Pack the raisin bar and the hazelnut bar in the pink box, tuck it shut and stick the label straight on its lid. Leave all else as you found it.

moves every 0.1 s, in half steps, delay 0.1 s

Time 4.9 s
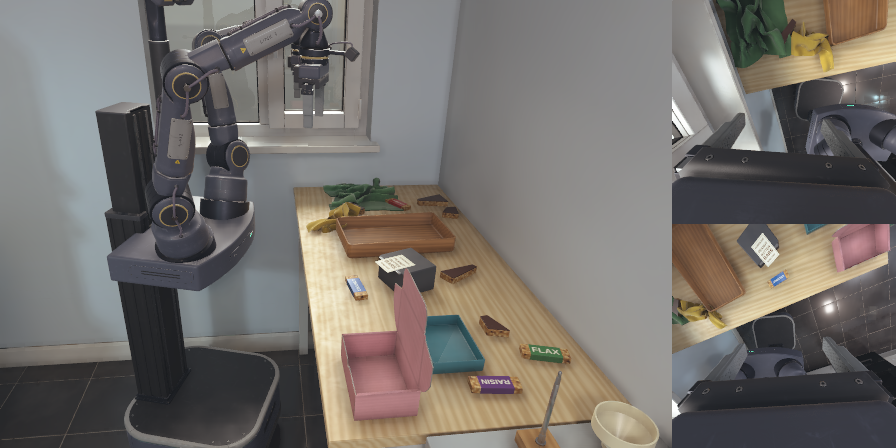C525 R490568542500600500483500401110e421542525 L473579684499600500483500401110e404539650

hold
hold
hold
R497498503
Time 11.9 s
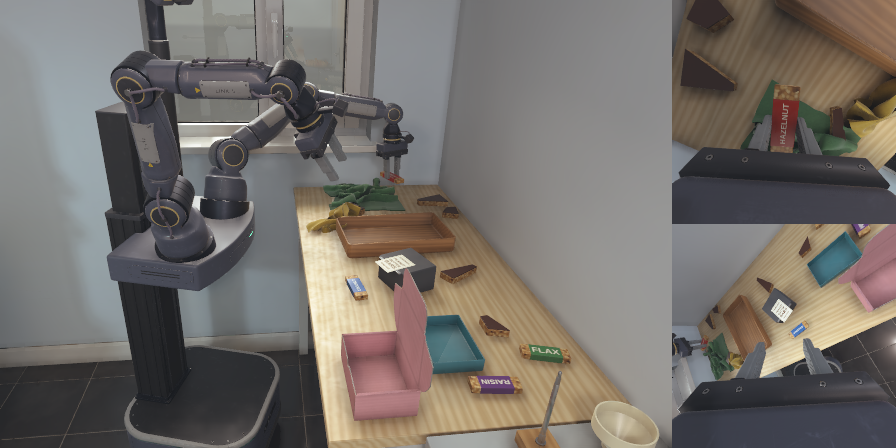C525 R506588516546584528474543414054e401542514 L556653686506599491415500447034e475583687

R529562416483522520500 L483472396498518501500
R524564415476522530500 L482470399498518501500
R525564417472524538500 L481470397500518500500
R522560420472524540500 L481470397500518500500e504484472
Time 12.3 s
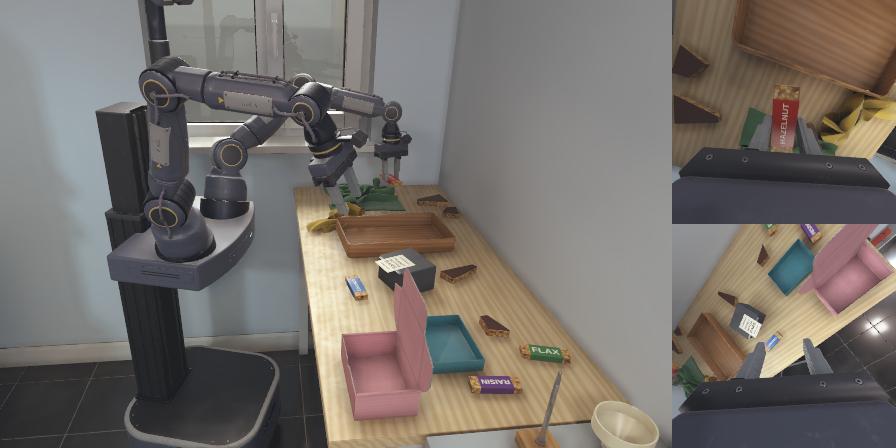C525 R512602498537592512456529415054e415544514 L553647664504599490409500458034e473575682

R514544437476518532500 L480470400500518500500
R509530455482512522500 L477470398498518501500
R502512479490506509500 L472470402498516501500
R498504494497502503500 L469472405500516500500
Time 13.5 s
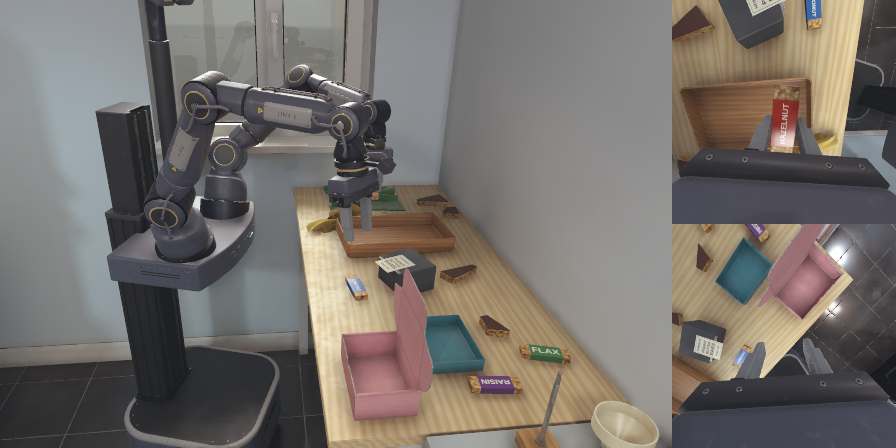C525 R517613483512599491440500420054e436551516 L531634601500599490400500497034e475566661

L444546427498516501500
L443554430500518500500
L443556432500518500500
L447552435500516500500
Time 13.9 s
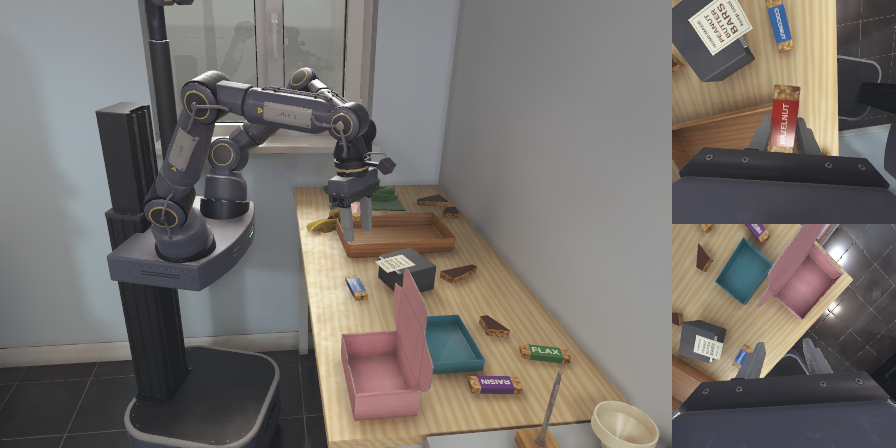C525 R517613483512599491440500420054e436551516 L518645582499599490401500513034e478567654

L458540450500514500500
L468530464498510501500
L485514484
L494504495
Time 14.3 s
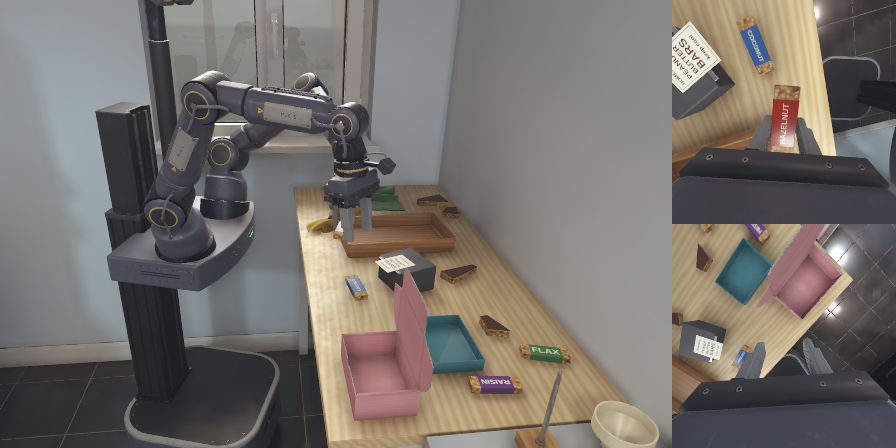C525 R517613483512599491440500420054e435551516 L510653572497599490402499521034e481570646

hold
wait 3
R496496501 L499498504
hold
R497498503
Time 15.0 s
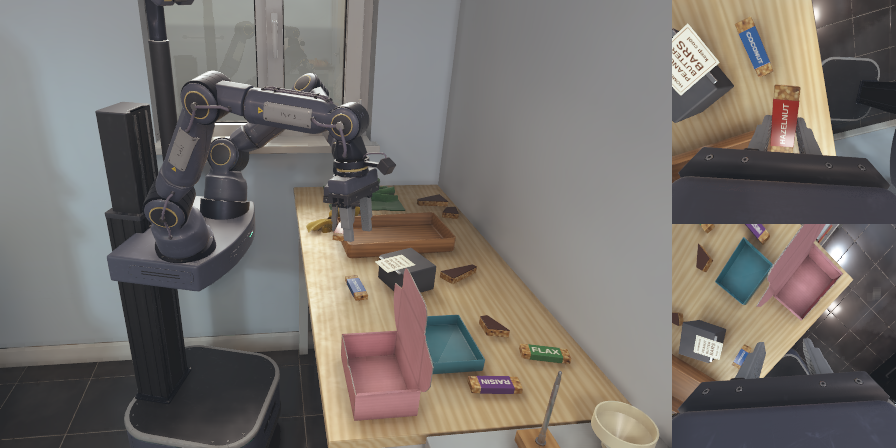C525 R517613483512599491440500420054e435550516 L510654571497599490402500521034e482570646

R497498503
hold
hold
B500498501
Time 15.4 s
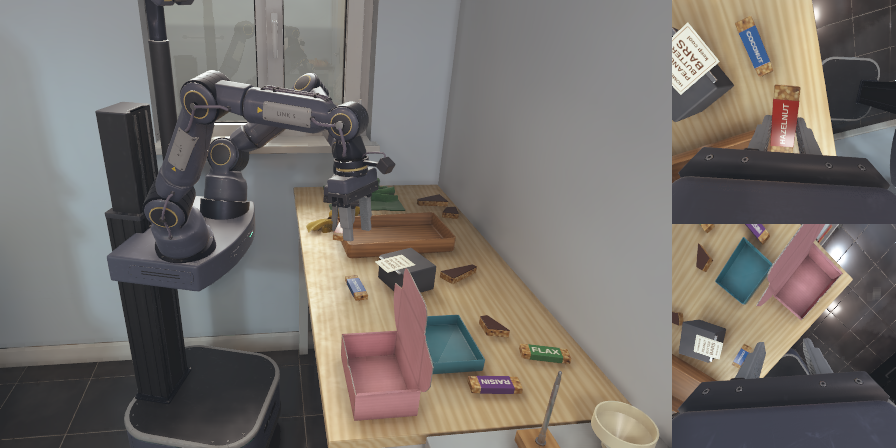C525 R516613483512599491440500420054e435550516 L510654572497599489402500521034e482570646

B500493505
B500486510
B499478515
B499470520
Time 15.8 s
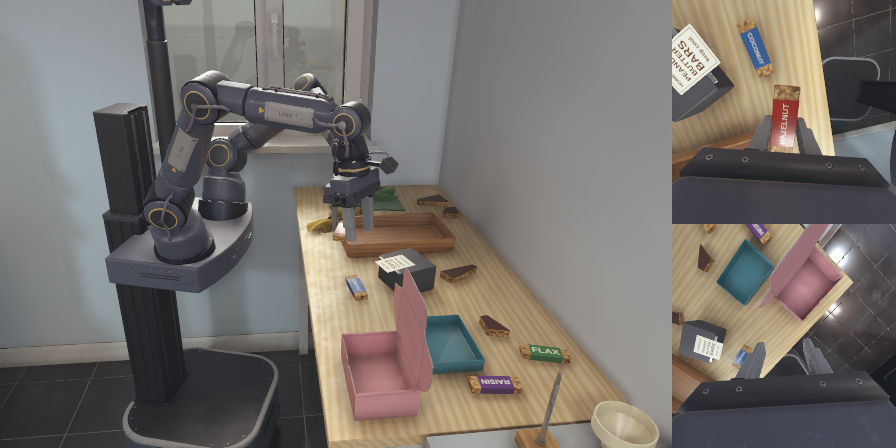C525 R518612482513599491442500419054e436550514 L510654570497599489402500519034e480570644

B499463524
B500455529
B500449533
B500445537
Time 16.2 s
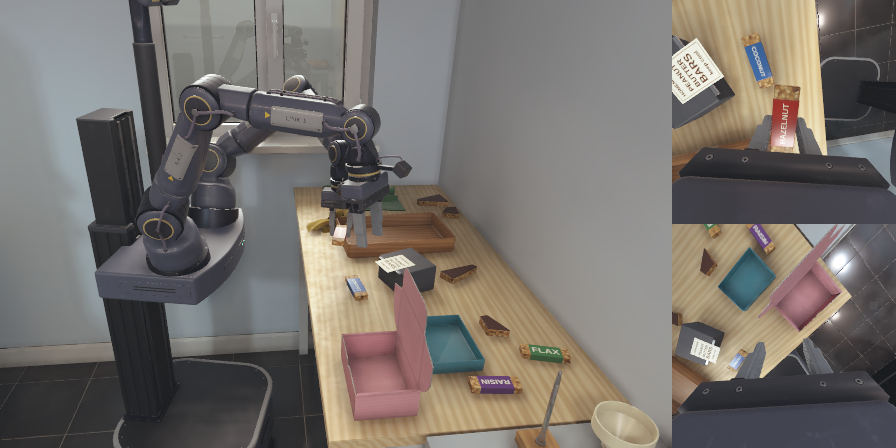C525 R523612475513599492448500415054e439550502 L508654563498599489401500512034e474570635

B500441539
B500435543
B501432545
B501432545
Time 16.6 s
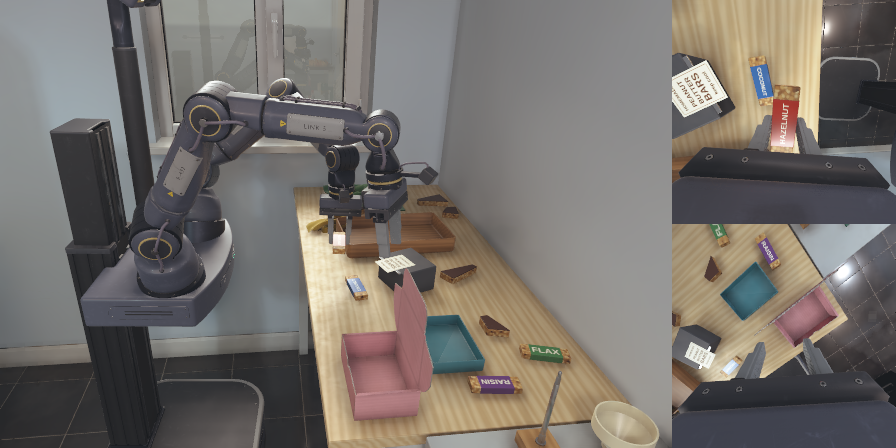C525 R533613466514599494459500409054e446550482 L508654550500599489400500499034e465570619

B501429547
B500429547
B500428548
B501431546
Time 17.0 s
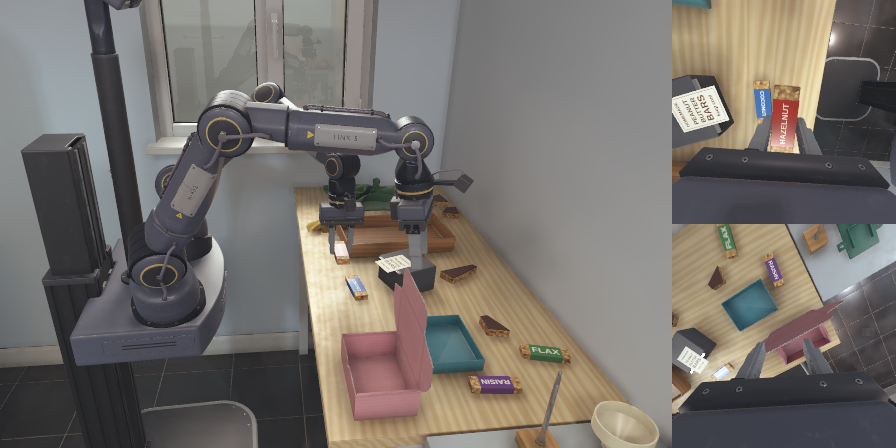C525 R546613456515599496472500404054e457550461 L509654537501599489401500485034e457570599

B501431546
B500434543
B500439540
B500443538
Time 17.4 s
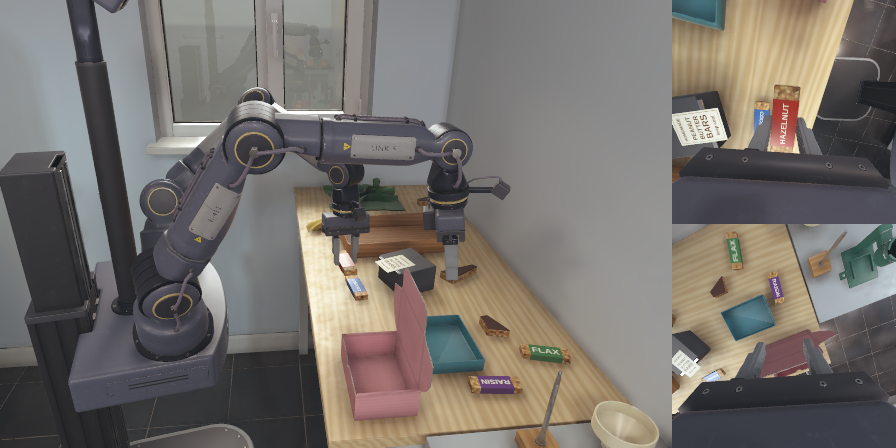C525 R560613449515599498485500401054e471550442 L512654524503599490404499472034e452570578

B500448535
B500454531
B500460527
B500467522
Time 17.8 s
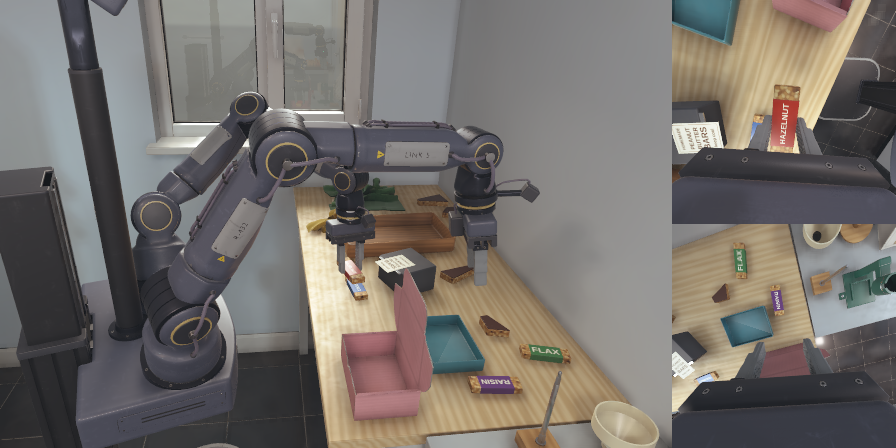C525 R570613446515599499495500400054e483550428 L515654515504599490407500462034e450570562

B499474517
B499483511
B500490507
hold
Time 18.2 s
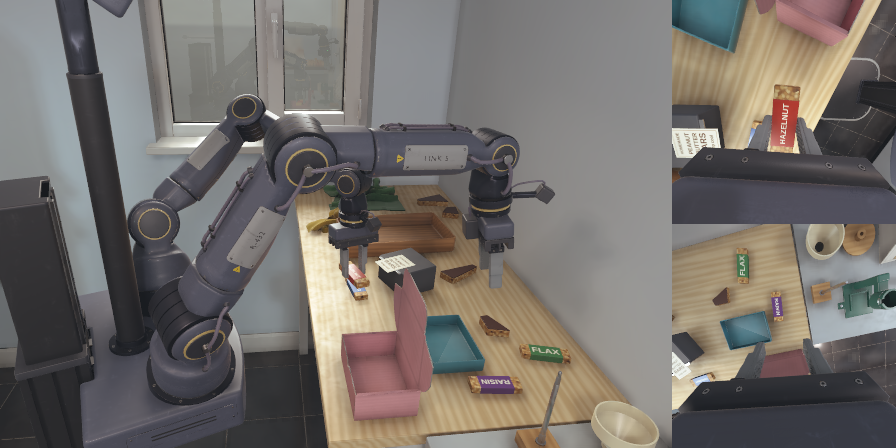C525 R575613444516599500500500400054e490550422 L517654511504599490409500458034e449570554

hold
hold
hold
hold
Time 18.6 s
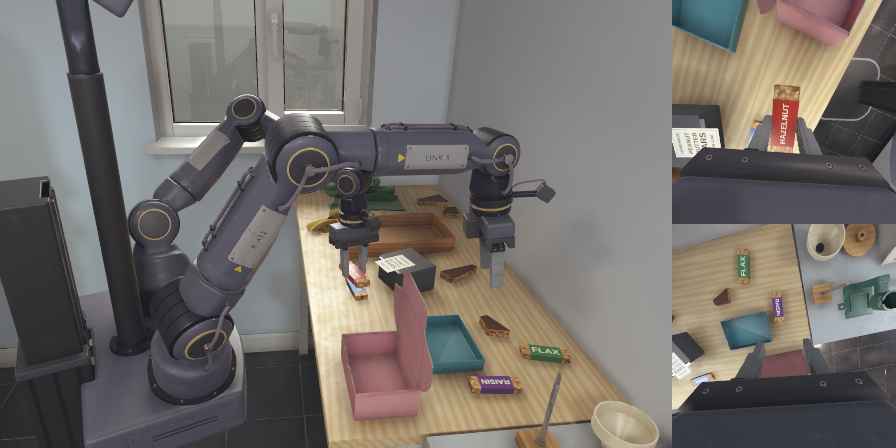C525 R575613445516599500500500400054e491550422 L517654511504599490409500458034e449570553

hold
hold
R498502501
R507518502498500501500
R521550508494498502500e535524510
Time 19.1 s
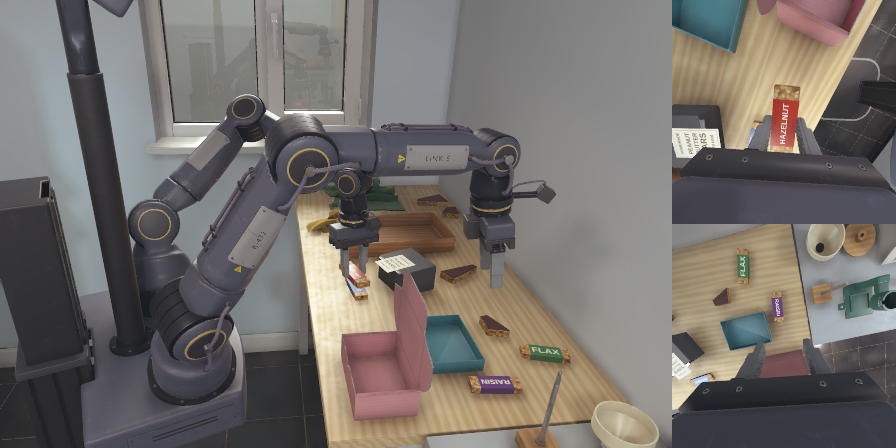C525 R575613445516599500500500400054e491550422 L517654511504599490409500458034e449570553

R536588514492498502500e557542510
R542624514492498502500e571558507
R544650514495498504500e582574500
R538662514499498504500e583588491
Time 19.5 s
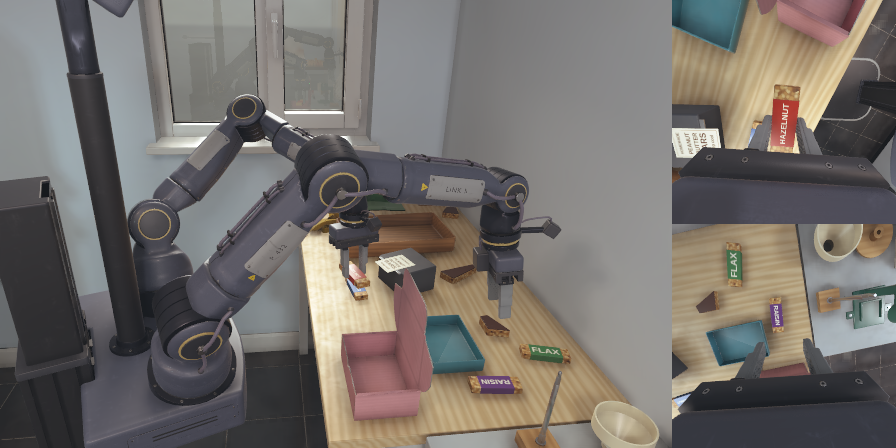C525 R582631447514599495502495400054e501558424 L517654511504599490409500458034e449570553

R527656513506498505500e574590482
R516638510507500504500e560584477
R508598506509502501500e542564479
R501562504e524542484
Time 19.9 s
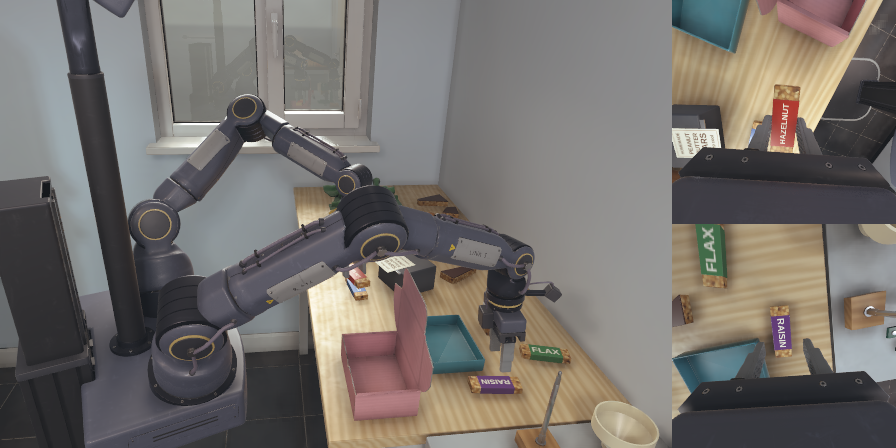C525 R589667450509600498502498400054e517576420 L517654511504599490409500458034e449570553

R499522502
R499502502502500499500
hold
R498498499
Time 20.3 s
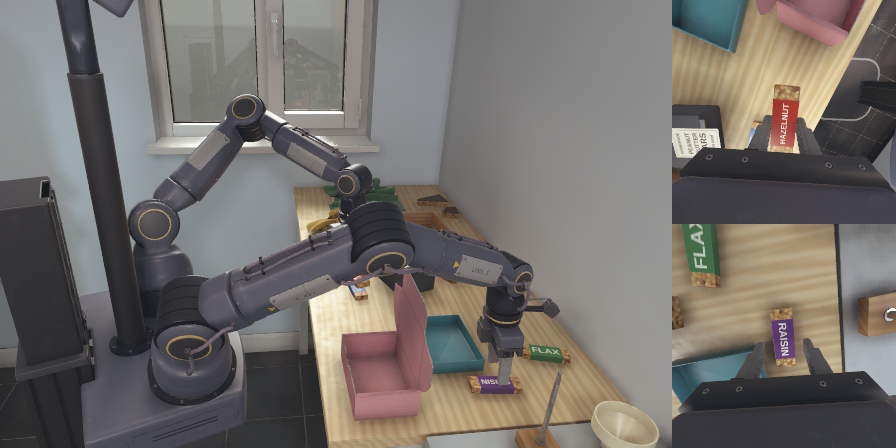C525 R590672450509600500502500400054e520582418 L517654511504599490409500458034e449570553

R498500499
R496516501
R497536503
R497542503
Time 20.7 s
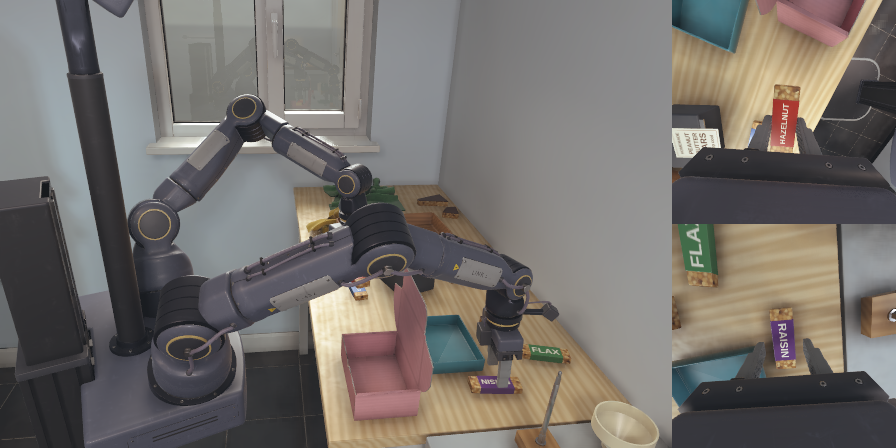C525 R590675450509600500502500400054e520582418 L517654511504599490409500458034e449570553

R498536501
R498520501
hold
hold
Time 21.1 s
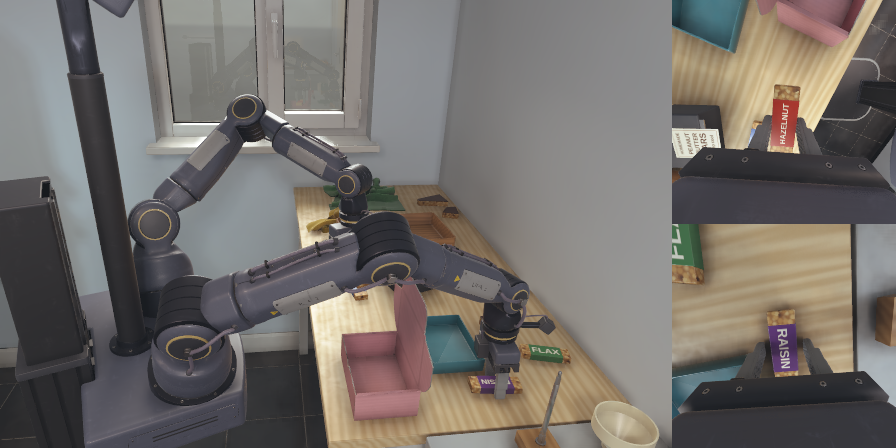C525 R590682450509600500502500400054e522586419 L517654511504599490409500458034e449570553

R496498501500500500479
hold
hold
hold
R498498501500500500496
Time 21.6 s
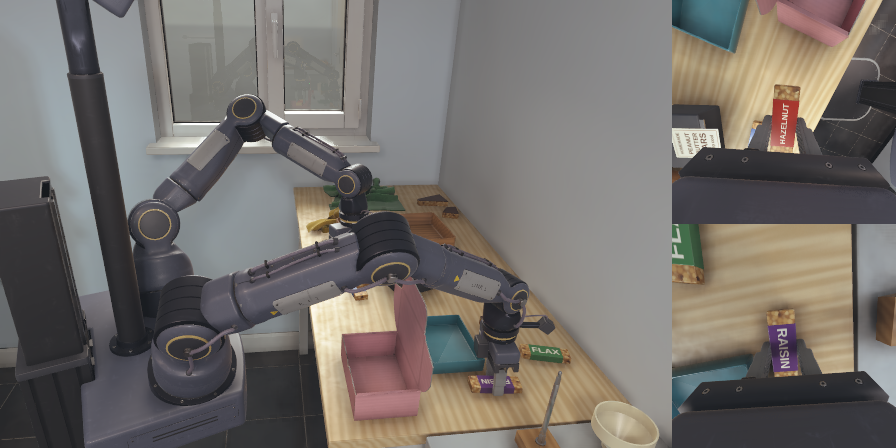C525 R590682450509600500502500400035e522586419 L517654511504599490409500458034e449570553

hold
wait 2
R498472499
R498442499500498500500
R495416504500494500500
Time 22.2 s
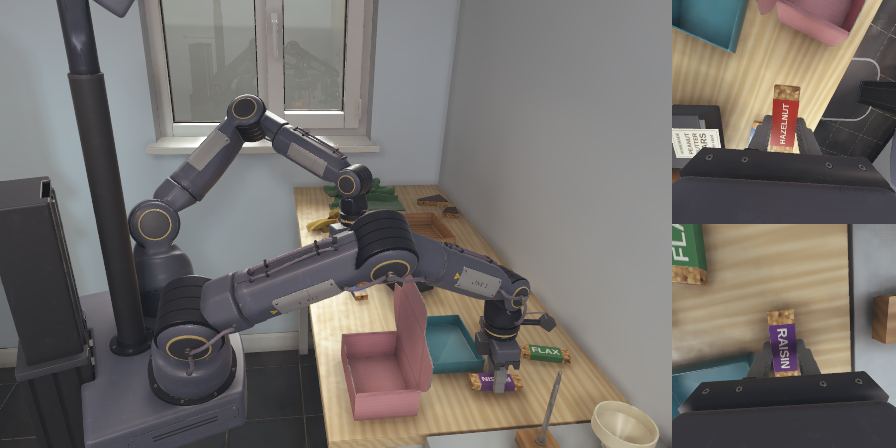C525 R590680450508600500502500400034e522585419 L517654511504599490409499458034e449570553

R488404508500486500500
R479402515500470500500
R471404521498456501500
R464408526498446501500
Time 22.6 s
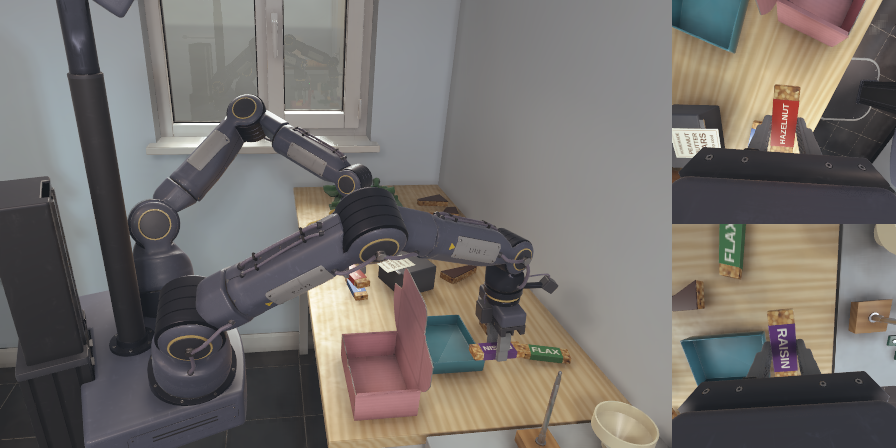C525 R588661452509600501514500401034e516576417 L517654511504599490409500458034e449570553

R464410526500442500500
R462410526500442500500
R463410528500442500500
R463412528500442500500
